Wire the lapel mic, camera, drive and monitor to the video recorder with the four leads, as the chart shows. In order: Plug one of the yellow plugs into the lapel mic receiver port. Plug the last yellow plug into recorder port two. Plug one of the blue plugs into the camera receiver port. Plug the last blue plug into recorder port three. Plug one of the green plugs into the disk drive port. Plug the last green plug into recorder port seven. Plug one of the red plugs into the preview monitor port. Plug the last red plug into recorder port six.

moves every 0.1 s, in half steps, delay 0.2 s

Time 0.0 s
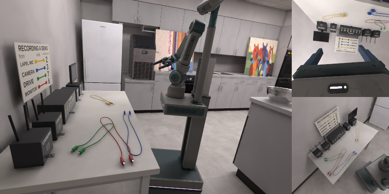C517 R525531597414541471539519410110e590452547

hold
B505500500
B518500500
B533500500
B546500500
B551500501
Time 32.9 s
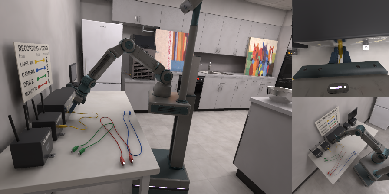C517 R387605473452587485473502596013e466494520

R498498497
R502498499
R504498499
R504500499
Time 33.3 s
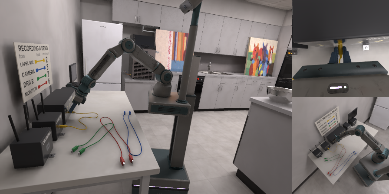C517 R387605473451586484473502596013e467493518

R504500499
hold
hold
R502500499
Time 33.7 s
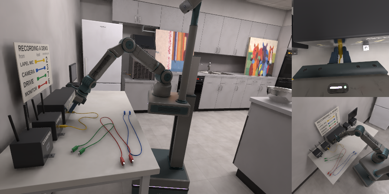C517 R387605473451585484473502596013e468493518

R499500498500500500517
hold
hold
hold
R504496502
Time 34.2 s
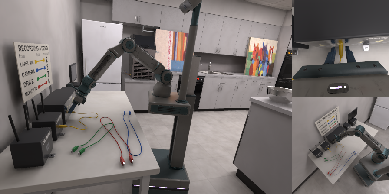C517 R387605472450585484473502596030e468493517

R515476504
R530454509
R547442512500508500500
R560444515501516502500
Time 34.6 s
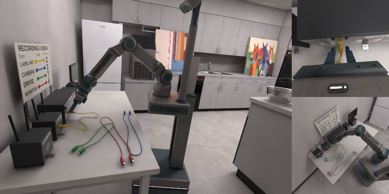C517 R389602473450585484472502596030e469492518

R574462518501530504500e587446447
R584482518500544507500e600464419
R587494519500550507500e604482407
R585498520501552509500e599494415
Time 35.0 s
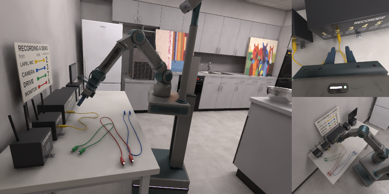C517 R403593477447585492488502599030e483479513

R585500523501554509500
R587502522501554509500
R588504521503554508500
R591504521504554507500
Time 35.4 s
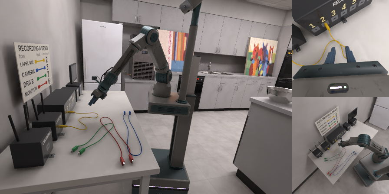C517 R421592482444582513526502597030e504477496

R591504521504554507500
R591504521506554506500
R592504523506554506500
R593506520505554504497
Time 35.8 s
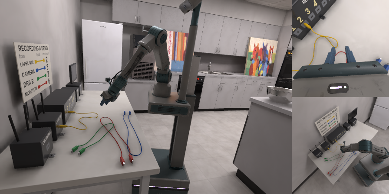C517 R440593486450578537561502579030e516477489

R594506519507552503500
R593510520508552502500
R589518525508550502500
R580528526506546501500
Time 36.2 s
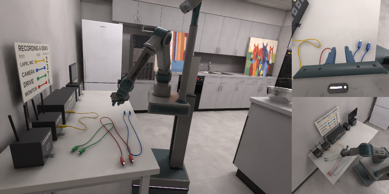C517 R460594491466575556586501551027e523478486

R553534525504532499500
R524536522503516501500e484522484
R507524514
R502508506500502500500
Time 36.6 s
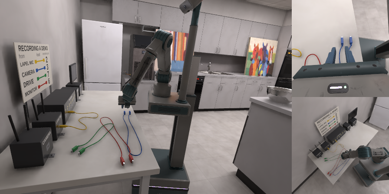C517 R474600496482572567597500525027e524482482

hold
hold
R496518512
R493534526499500498500
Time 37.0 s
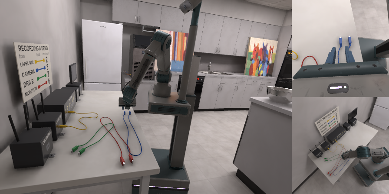C517 R474602498483572567597501524027e522484481

R492542534
R492542532
R495540525502500499500
R495536518
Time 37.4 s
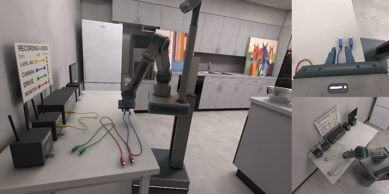C517 R473609503484572567597500523027e520487479

R496532512
R498526508
R499514503
hold
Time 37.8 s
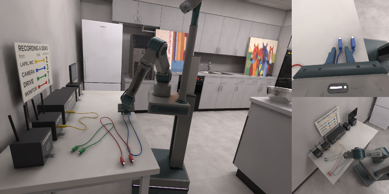C517 R472616507484572568597499523027e517494475

R499504503499500498473
hold
hold
R504504502500500500500
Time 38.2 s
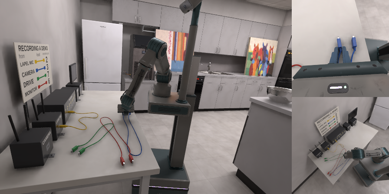C517 R471617507484572567597499523010e516495474

hold
hold
Re510506493
Re533518481
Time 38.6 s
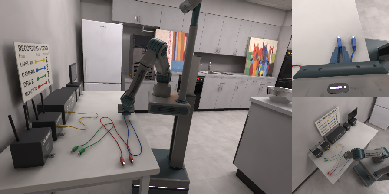C517 R471617507484572568597500523010e517495474

R504504502e551528471
R504504502499500498500e558532468
Re557538470
R503504501e555542471
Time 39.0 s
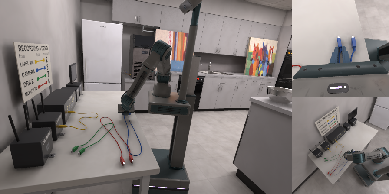C517 R471617507484572568597500523010e523498471

R504504499e556546472
R504488499e548526485
R503462501e532488505
R499432498e526454521
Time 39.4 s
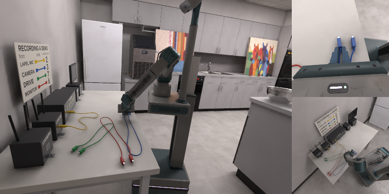C517 R472617507484572567597500523010e535506465

R497416495499498503500
R488418479497490509500
R477428458492478520500
R466450438487470528500
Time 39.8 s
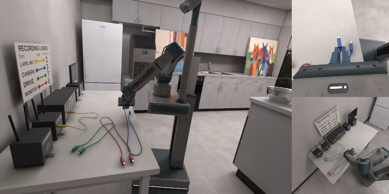C517 R471603506482573566597501525010e542499468

R462476425485466532500
R459494417481462532500
R461500416478462532500
R461500416474462529500
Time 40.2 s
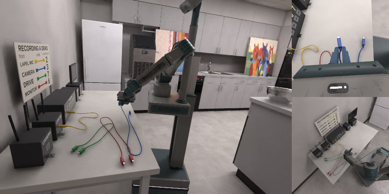C517 R464594492454572551587523544010e555494472

R461500413470462527500
R463500412469462525500
R466500412468462524500
R466500412466462520500
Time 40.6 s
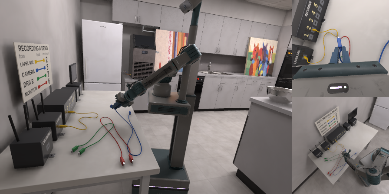C517 R456594473429567521565550558010e565499471

R468500413466462518500
R468500413465464516500e478526481
R470500412463464513500e464526478
R470498412461464509500e450522478
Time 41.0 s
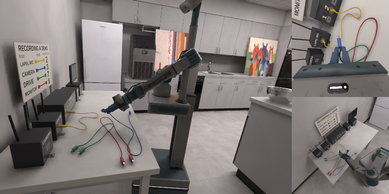C517 R449593455419557486540572557010e566505469

R470498415461464507500e435520478
R472498415462466504500e429522480
R472498415461466502500e423526482
R472500415461466499500e414532483
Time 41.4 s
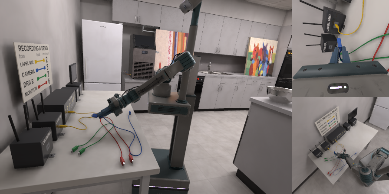C517 R443592436424543451522588542010e556510464

R469500417462466497500e409536486
R461504420464468493500e404542489
R453510423467470491500e400550494
R443516432473474492500e399556500
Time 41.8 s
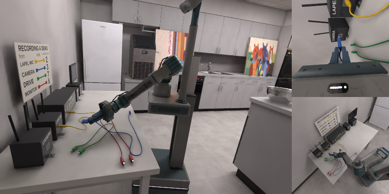C517 R437592418439526425515597521010e540516461

R433524446479482494500e405560505
R432526463488490496500e422552509
R442526478e443542509
R460518491e466530506
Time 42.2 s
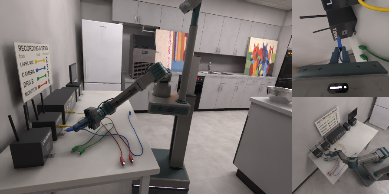C517 R424595404453514413518598506010e520528460

hold
hold
R498498501
hold
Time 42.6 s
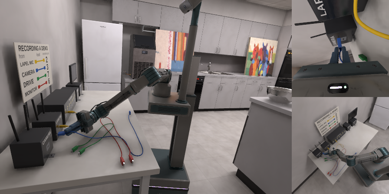C517 R418598402454514412519598505010e512534462

R502504492
R508510476497500499500
R512516461
R513518455
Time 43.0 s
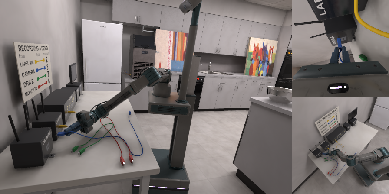C517 R418599401454513412519598505010e511534462

R512516456498498501500e503522498
R507514460497498499500e499526498
R501514468e497524499
R493506478
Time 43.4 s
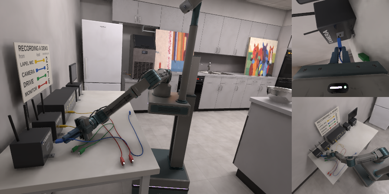C517 R420603391454512412519598504010e512538461

R489502491
R493500497
hold
hold
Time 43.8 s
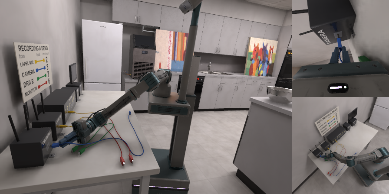C517 R419604387454512412519598503010e510542461

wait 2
R497498499
R494498499
R493500500
R492502498
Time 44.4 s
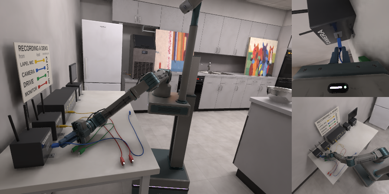C517 R419604387454512412519598503010e510542462

R491502497
R491504497
R490508499503500498500
R490512499505500497500
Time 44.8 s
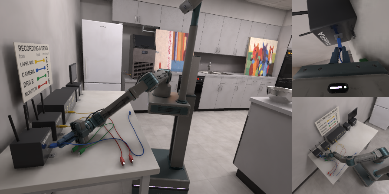C517 R417604386455512412519598503010e508543462

R489512498506502494500
R489512498507502493500
R486512497507502493500
R486512497
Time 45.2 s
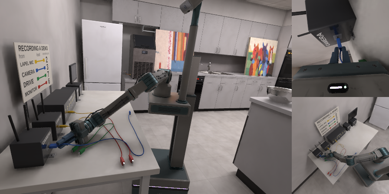C517 R417605386455514412520598505010e508543462

R483512499
R483512499
R480512499
hold
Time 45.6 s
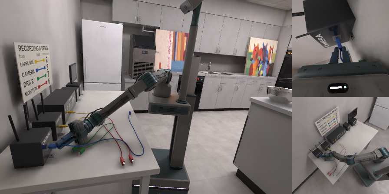C517 R416605386456516412522597507011e507542463

hold
hold
R484508498
R482506498
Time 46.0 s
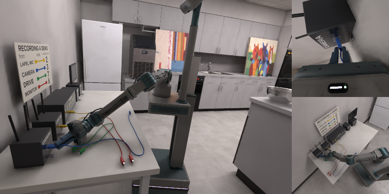C517 R416605386456516412522597507011e506543463

hold
R482506498
R490506499
R497504499e509500496
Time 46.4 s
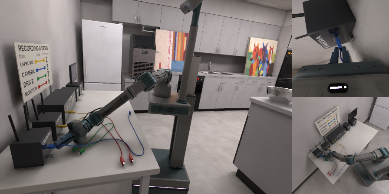C517 R415605386456517412523597507011e505542463

R503504501
R504504502
hold
R504506502
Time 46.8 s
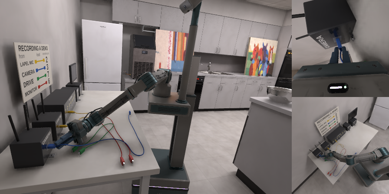C517 R415605386455517412523597507011e507542463

R506506501
hold
hold
R503504501
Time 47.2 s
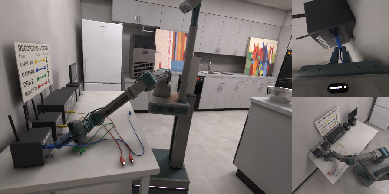C517 R415605386454517413523597507011e507542463

R498500501501498497511
R500498500500498500500
R499496498499500506509
R498496501
R497498507
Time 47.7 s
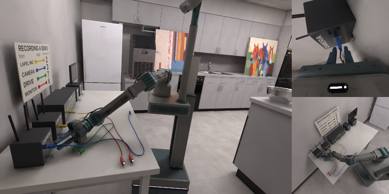C517 R416605385455516412522597507024e507542463

R495496525
R497492543501500502500e508488497
R513468549507498510500
R537448548517498518500
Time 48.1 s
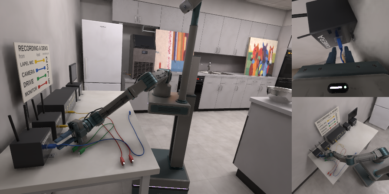C517 R415604387454515412521598507024e507541463

R550442553524506522500e585430484
R555454564530514521500e608434486
R554474574534524516500
R550492582535534510500
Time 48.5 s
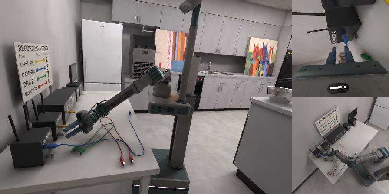C517 R421596399452520415510598517024e518531460

R546502587535538506500e609462505
R546502587535538503500e605470510
R547502589538540499500e599470516
R545502583534538497500e584472518
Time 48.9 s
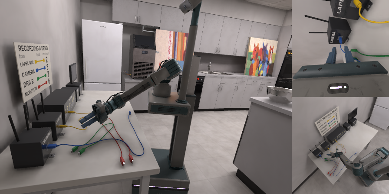C517 R432593415434535434508591540024e541520460

R530502552522524497500e555492511
R511502519509510499500e530512502
R502502506504506499500e521520498
R518502534512516497500
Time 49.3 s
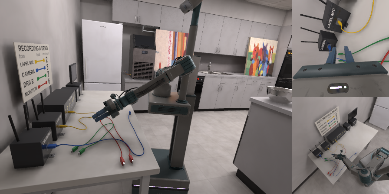C517 R441593431422548460520581556024e558515463

R539500570524530493500
R551500588531536489500
R554502589533538485500
R555502590533540481500
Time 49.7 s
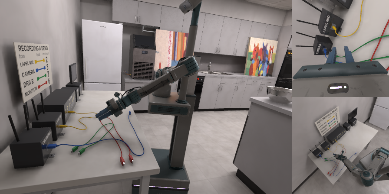C517 R444594439419553474529574560024e564514464

R558502591530542480503e493442526
R560502590529542478500e482444524
R559500588528542477500e473448520
R561500589524540472500e464452519
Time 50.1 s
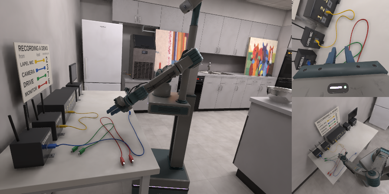C517 R456595458425565510555554563027e567503470

R563502590523542470500e459456515
R563502588522542468500
R564504585519540468500
R561512584515540468500
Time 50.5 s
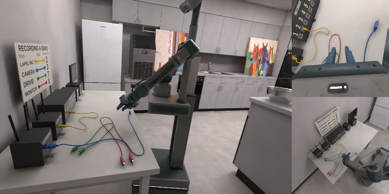C517 R469595477445572543580530551027e561493474

R554522582512536471500
R537532562507526478500
R518536541504514488500
R507524522501506494500
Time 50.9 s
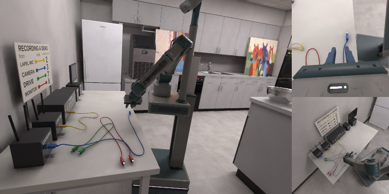C517 R481597494476575562596506529027e551488476

hold
R498502501
hold
R498502501
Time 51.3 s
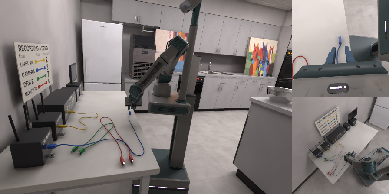C517 R484602500484575565597500523027e546490474

R497514514
R493530526
R489540531
R491542533499498498500
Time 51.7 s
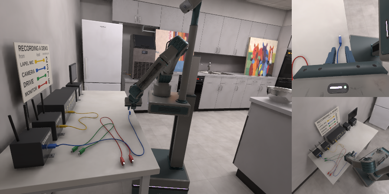C517 R483603501485575565597500523027e546491473

R493540529
R494536521
R496532512500500500500
R498526508
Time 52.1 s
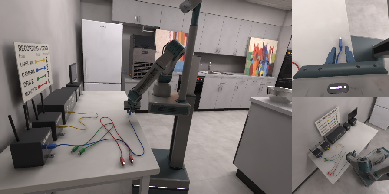C517 R481612508484575565597500523027e541496469

R499516506
hold
R501506502500500500473
hold
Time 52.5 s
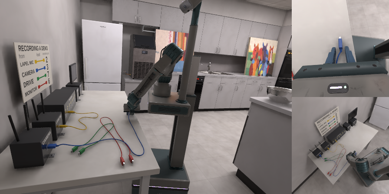C517 R481617509484575565597500523027e539500467

hold
R499506503
hold
hold
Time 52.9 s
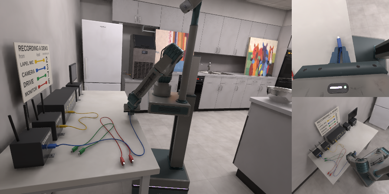C517 R481617509484574565597500523010e539501467

R499476503
R498446504
R494422502498498501500
R484416501499494506500
R458424499496486515500
